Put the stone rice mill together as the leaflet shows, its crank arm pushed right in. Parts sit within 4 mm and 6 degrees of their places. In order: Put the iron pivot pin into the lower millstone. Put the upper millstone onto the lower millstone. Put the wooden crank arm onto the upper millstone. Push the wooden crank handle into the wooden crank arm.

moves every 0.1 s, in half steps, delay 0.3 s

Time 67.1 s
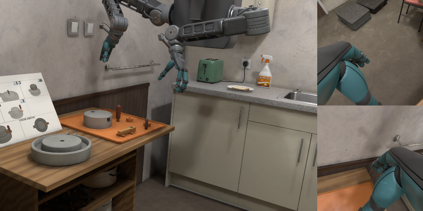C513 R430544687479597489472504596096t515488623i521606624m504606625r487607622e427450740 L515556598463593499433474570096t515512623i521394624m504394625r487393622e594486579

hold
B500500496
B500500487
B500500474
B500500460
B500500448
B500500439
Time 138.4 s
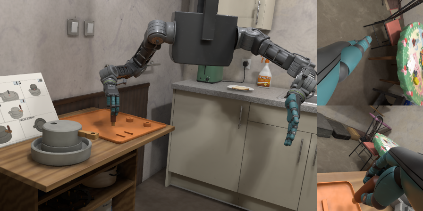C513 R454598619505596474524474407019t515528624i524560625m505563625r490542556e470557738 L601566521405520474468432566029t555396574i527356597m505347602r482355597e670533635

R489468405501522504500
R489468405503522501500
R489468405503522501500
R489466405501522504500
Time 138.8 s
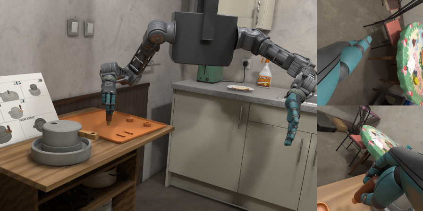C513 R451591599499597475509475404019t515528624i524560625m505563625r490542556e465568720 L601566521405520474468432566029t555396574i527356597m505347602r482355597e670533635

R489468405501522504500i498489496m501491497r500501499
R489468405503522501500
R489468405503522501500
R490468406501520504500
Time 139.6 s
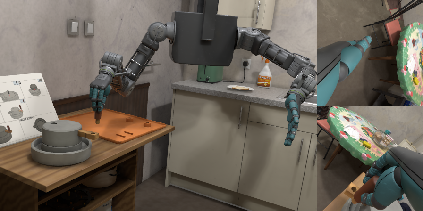C513 R446577556489598481476479405019t515528624i524560625m507563625r490543556e459574672 L601566521405520474468432566029t555396574i527356597m505347602r482355597e670533635

R501528496
hold
hold
hold
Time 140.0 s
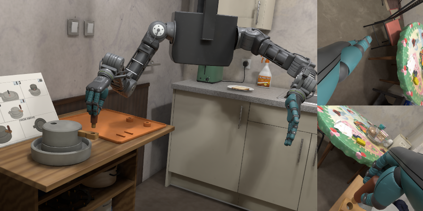C513 R445579545487598483469479407019t515528624i524560625m507563625r490543556e462572659 L601566521405520474468432566029t555396574i527356597m505347602r482355597e670533635

hold
R499504503
R499508503
R499512503
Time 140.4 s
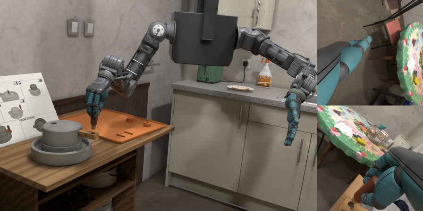C513 R445580545487598482469479407019t515528624i524560625m507563625r490543556e462573660 L601566521405520474468432566029t555396574i527356597m505347602r482355597e670533635

R498512501
R498510501
R499510503
R499512503
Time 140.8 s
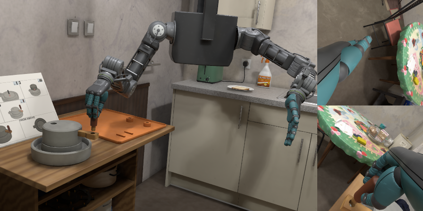C513 R445581546487598482469479407019t515528624i524560625m507563625r490543556e462573661 L601566521405520474468432566029t555396574i527356597m505347602r482355597e670533635

R500512500
R499512498
R500510500
R500510500t503522493m499490496
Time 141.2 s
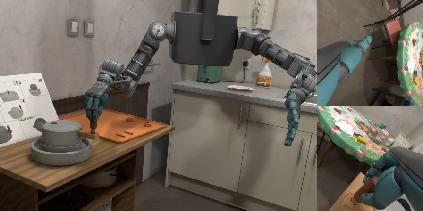C513 R444584546487598482469479407019t515528624i524560625m507563625r490543556e462573662 L601566521405520474468432566029t555396574i527356597m505347602r482355597e670533635

R500510500
R500512500
R500512500
R500512500
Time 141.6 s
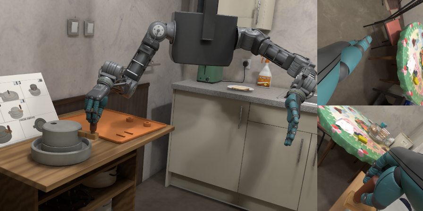C513 R444586546487598482469479407019t515528624i524560625m506563625r490543556e463574662 L601566521405520474468432566029t555396574i527356597m505347602r482355597e670533635

R500510500
R500510500
hold
hold
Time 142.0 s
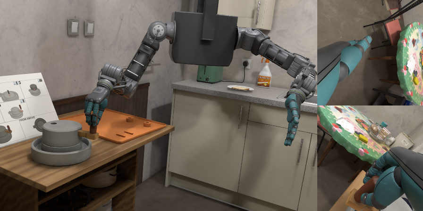C513 R444589546487598482469479407019t515528624i524560625m506563625r490543556e463574663 L601566521405520474468432566029t555396574i527356597m505347602r482355597e670533635

R491504486500510500500
R482504470500522500500
R475504458500530500500
R469504451501532502500
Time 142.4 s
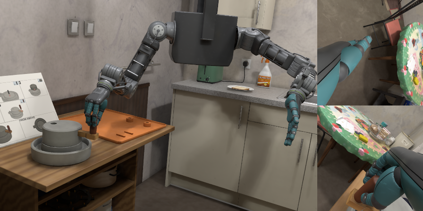C513 R444589546487597482468479408019t515528624i524560625m506563625r490543556e463574663 L601566521405520474468432566029t555396574i527356597m505347602r482355597e670533635

R463504451501534502500
R459504455499536503500
R456504458499536503500
R453504461499534503500
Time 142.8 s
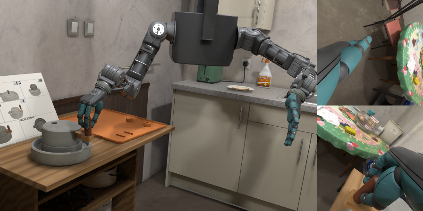C513 R439589537484598486449480416019t516527624i524560625m506562625r490543556e468573653 L601566521405520474468432566029t555396574i527356597m505347602r482355597e670533635

R448504465499534503500
R446504470499536504500
R441504475499536504500
R440502480499534503500
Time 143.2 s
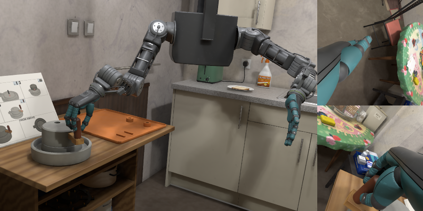C513 R432589530482598490432480430019t517527624i524560625m506562625r490543556e472567639 L601566521405520474468432566029t555396574i527356597m505347602r482355597e670533635

R438502485499534503500t499523493m500493497
R438502491499532504500
R446502497499526504500
R458502501501520504500t497523493
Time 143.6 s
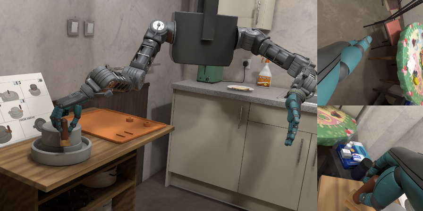C513 R421590524480598496415481452019t518526624i524560625m506562625r490543556e473557627 L601566521405520474468432566029t555396574i527356597m505347602r482355597e670533635

R467502503501516504500
R472502503499514503500
R479502505
hold
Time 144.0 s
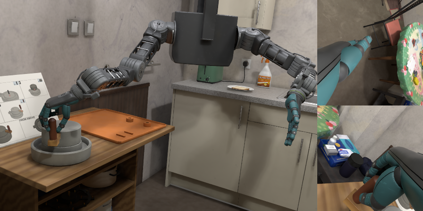C513 R413590522479598500408480467019t518527624i524560625m506562625r490543556e472546619 L601566521405520474468432566029t555396574i527356597m505347602r482355597e670533635

hold
hold
R498500501500500500500
hold
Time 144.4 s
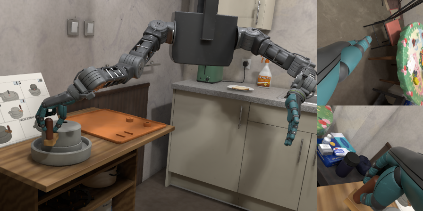C513 R410590522479598500406480472020t517527624i524560625m506562625r490543556e472542617 L601566521405520474468432566029t555396574i527356597m505347602r482355597e670533635

hold
Rm500490496
R500500500500500500500
hold
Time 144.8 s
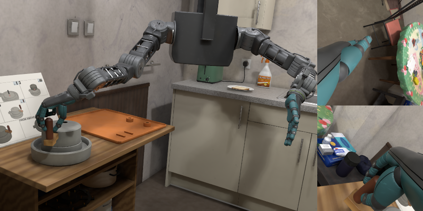C513 R410590522479598500406480472019t515527624i524560625m506563625r490543556e472542617 L601566521405520474468432566029t555396574i527356597m505347602r482355597e670533635

hold
hold
R498500501t501516496i498493498m500493498 L499500498
Rt500505499i500498499m500498499
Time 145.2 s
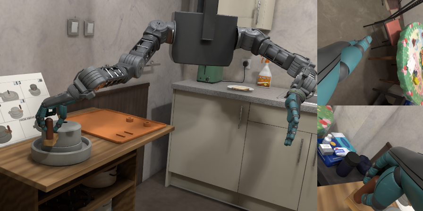C513 R411590522480598500406480472019t514527624i524560625m507563625r490543556e472542617 L601566521405520474468432566029t555396574i527356597m505347602r482355597e670533635

Rt500499500i500501500m500501500
Rt500497500i500503500m500503500
Rt500495500i500507500m500506500
Rt501491500i500514500m500510500r500498504
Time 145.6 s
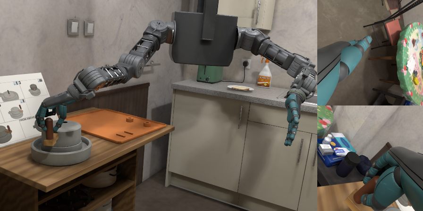C513 R410590522479598500406480472021t514526624i524560625m507564626r490543556e472542617 L601566520405520474468432566029t555396574i527356597m505347602r482355597e670533635

Rt501494500i500511500m500507500r500499505
Rt501499500r500499505
Rr500499505
Rr500499505
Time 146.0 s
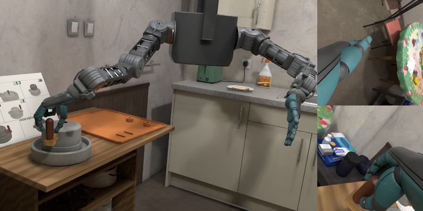C513 R410590522479598500406480472034t514521624i524568625m507571626r490543557e472542617 L601566521405520474468432566029t555396574i527356597m505347602r482355597e670533635

R500492500t500506500i500496500m500494499r500499504
R499466503501500504500t500505500
R500438506501498504500t500492500i500508500m500509500
R510428518501492502500t500480500i500519500m500521500
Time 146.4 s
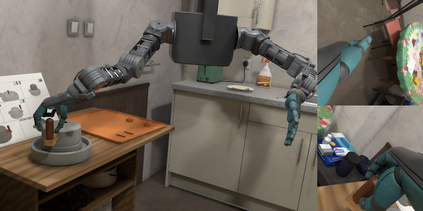C513 R410590522479598500406480472040t515520624i524574625m507574626r490541564e472542617 L601566521405520474468432566029t555396574i527356597m505347602r482355597e670533635

R521430531498486501500
R531444549496478501500
R537460561496470501500
R541472573496466501500
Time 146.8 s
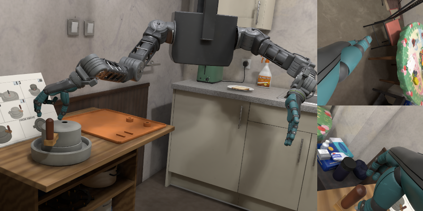C513 R411576525477597499408478468061t515509625i524585625m507585625r490540566e471546619 L601566520405520474468432566029t555396574i527356597m505347602r482355597e670533635

R543474578494464502500
R539476573494466502500
R532482559496472501500
R521488537498482501500
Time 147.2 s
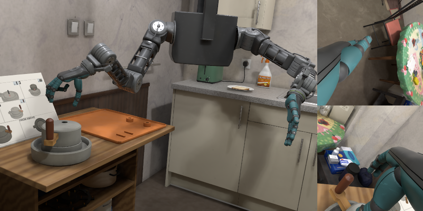C513 R419567538477597490417475450072t515503624i524590625m507590625r490540566e470562634 L601566521405520474468432566029t555396574i527356597m505347602r482355597e670533635

R510494516
hold
hold
hold
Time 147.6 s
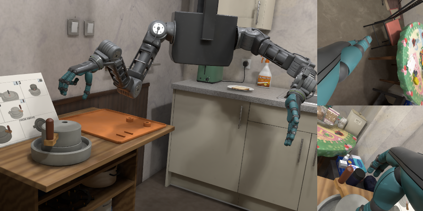C513 R425563549477596483428472437072t515503624i524590625m507590625r490540566e469571649 L601566521405520474468432566029t555396574i527356597m505347602r482355597e670533635

hold
hold
hold
hold
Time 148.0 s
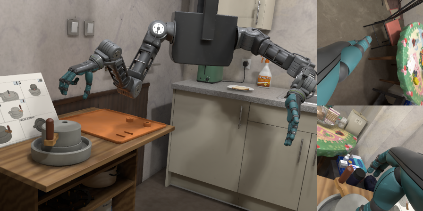C513 R425563549478596483428472437072t515503624i524590625m507590625r490540566e469571649 L601566521405520474468432566029t555396574i527356597m505347602r482355597e670533635

hold
hold
hold
hold
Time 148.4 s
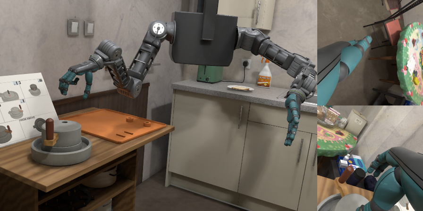C513 R425563549478596483428472437072t515503624i524590625m507590625r490540566e469571649 L601566521405520474468432566029t555396574i527356597m505347602r482355597e670533635

hold
hold
hold
hold
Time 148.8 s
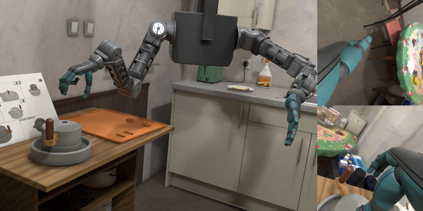C513 R425563549478596483428472437072t515503624i524590625m507590625r490540566e469571649 L601566521405520474468432566029t555396574i527356597m505347602r482355597e670533635

done
